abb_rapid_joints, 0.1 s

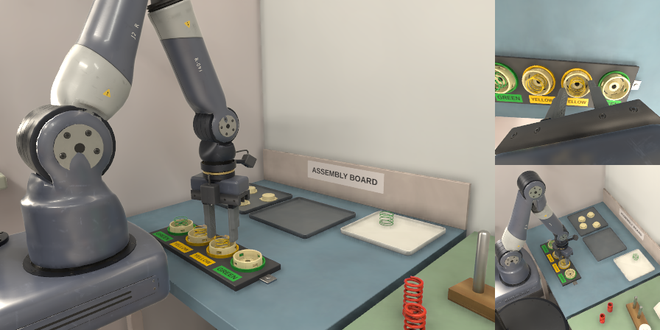R joints 0 33 125 1 22 -22, 333 0 52, 0 0 -100, 36 -93 0, 42. Torso joints 522. Base. Camera -101 -600 365, 63 74 -23, 76 -65 -4
MoveAbsJ [0.3,33.3,124.9,0.7,21.6,-21.8], vmax, fine, tool0;
g_MoveTo 42.3;
Set_torso [522.4];
Set_base [0.0,0.0,0.0];

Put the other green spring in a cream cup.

MoveAbsJ [2.0,31.0,120.6,0.5,28.3,-23.4], vmax, fine, tool0;
Set_base [-0.1,-0.1,0.0];
